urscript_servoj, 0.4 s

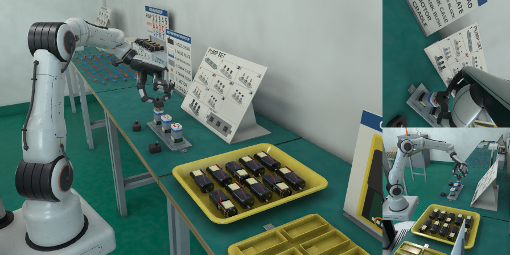R joints -39 19 87 -75 94 28, 586 211 109, -15 -49 -86, 96 -27 -1, 13, tips 25 42 155, 25 89 157, 9 64 88, -14 61 80, -31 60 72. Torso joints 308. Base. Camera -145 -846 585, 59 69 -42, 76 -65 -2
servoj([-0.6879, 0.3289, 1.5142, -1.3169, 1.6488, 0.4816])
rq_move(231)
set_thumb([0.025, 0.042, 0.155])
set_index([0.025, 0.089, 0.157])
set_middle([0.009, 0.064, 0.088])
set_ring([-0.014, 0.061, 0.080])
set_little([-0.031, 0.060, 0.072])
set_torso([0.308])
set_base([0.000, 0.000, 0.0000])

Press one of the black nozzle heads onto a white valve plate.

servoj([-0.6891, 0.3272, 1.5207, -1.3162, 1.6421, 0.4891])
rq_move(255)
set_thumb([0.026, 0.053, 0.150])
set_index([0.027, 0.079, 0.153])
set_middle([0.009, 0.064, 0.089])
set_ring([-0.015, 0.062, 0.078])
set_little([-0.030, 0.059, 0.072])
